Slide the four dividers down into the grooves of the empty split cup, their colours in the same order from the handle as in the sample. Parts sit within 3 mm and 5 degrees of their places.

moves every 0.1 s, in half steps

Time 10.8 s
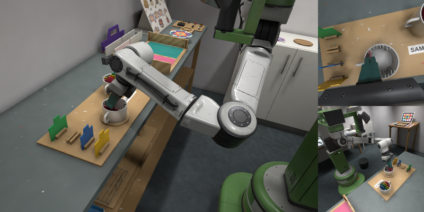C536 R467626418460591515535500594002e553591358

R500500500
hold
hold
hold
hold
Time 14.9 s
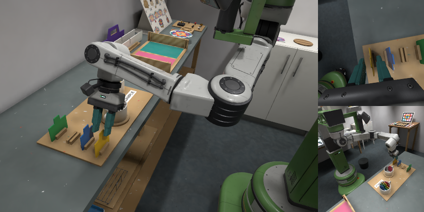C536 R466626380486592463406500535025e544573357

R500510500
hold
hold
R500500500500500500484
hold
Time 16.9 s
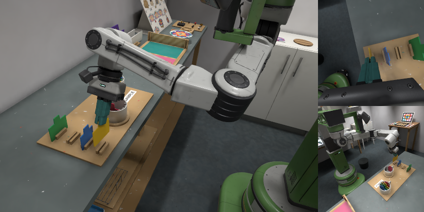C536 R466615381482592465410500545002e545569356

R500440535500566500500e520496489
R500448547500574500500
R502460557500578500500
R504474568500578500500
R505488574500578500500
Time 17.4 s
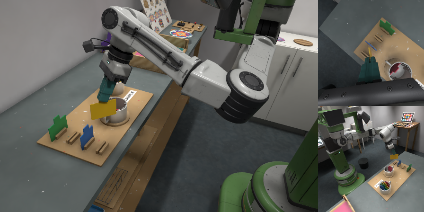C536 R466602394464592483457500590002e549567354

R506496576500578500500
R508498577502578500500
R508500577502576500500
R509506575500564500500
R510512569500548500500
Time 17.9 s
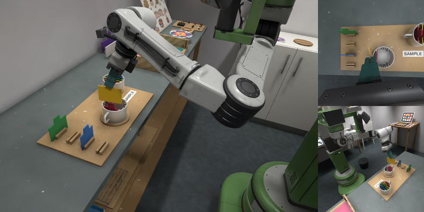C536 R468602415461592509523500597002e548571355

R507524548500526500500e486512510
R505534527
R502532513500502500500
R501524504
R500514500
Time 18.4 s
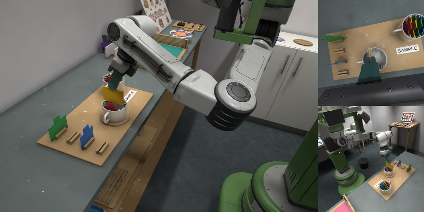C536 R469610422463592514535500594002e546575356

hold
hold
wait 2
R500502498
R500506498
R500512500
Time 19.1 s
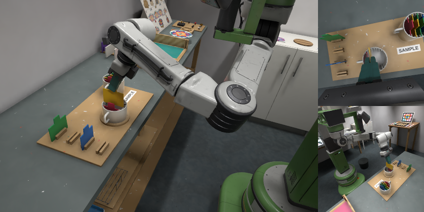C536 R469611422463592514535500594002e547576356

R500514500
R502520500
R502528500
R500538500
R500546500
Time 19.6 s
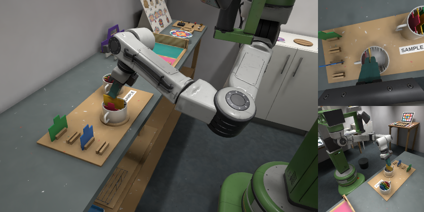C536 R469619422463592514535500594002e548581357

R500544500
R500536500
R500524500
R500514500
R502506500
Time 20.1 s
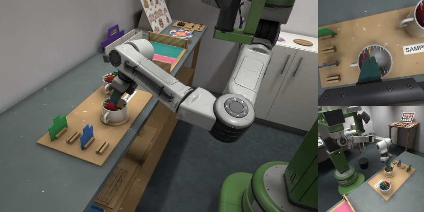C536 R469626422463592514535500594002e550586358

hold
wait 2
R500500500500500498510
R500500500500500498507
R500500500500500500500
hold
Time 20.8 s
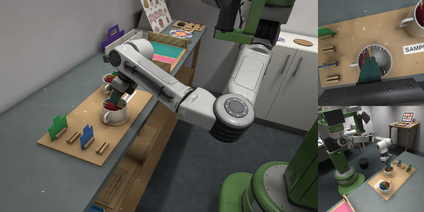C536 R469626422463592514535500594002e550586358

hold
hold
hold
hold
hold
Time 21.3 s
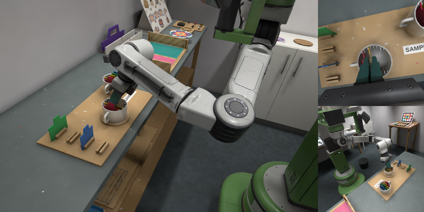C536 R469626422463592514535500594008e550586358

hold
R500486500
R500470500500500500524
R494452497500496500500
R485444491500488500500
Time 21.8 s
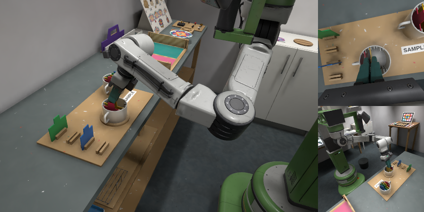C536 R469621422463592513534500594008e548583357

R465450479500470500500
R449464470500450502500
R438480462500432502500e456470516
R436492460499424504500
R435498457499422504500
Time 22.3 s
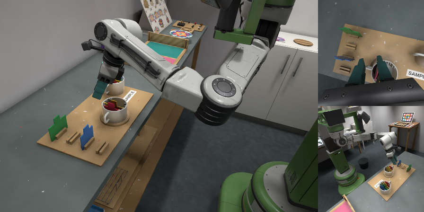C536 R455613413460592495487500599032e538575361

R437498458499422504500
R437498458499420504500
R439498458497420504500
R441500459498422502500
R442502461498424502500
